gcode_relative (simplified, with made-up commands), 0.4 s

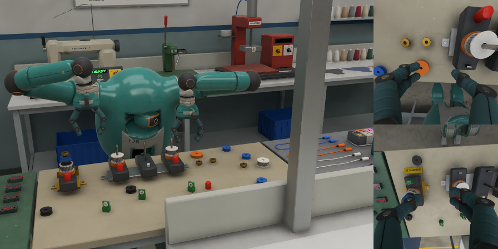R 426 -252 185, 1 1 -100, 1 100 1, 55, tips 0 -37 145, 12 35 146, -12 35 146. L 399 133 98, 1 0 -100, 0 -100 0, 62, tips 0 40 145, 12 -38 146, -12 -39 147. Base. Camera 1867 -319 688, -90 28 -33, 30 96 -1

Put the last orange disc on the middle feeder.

T1 G91 G1 X-5.4 Y-16.1 Z-5.4 A0.0 B0.0 C0.0 S55.8
T2 G91 G1 X-25.2 Y39.9 Z-31.3 A0.0 B0.0 C0.0 S62.3
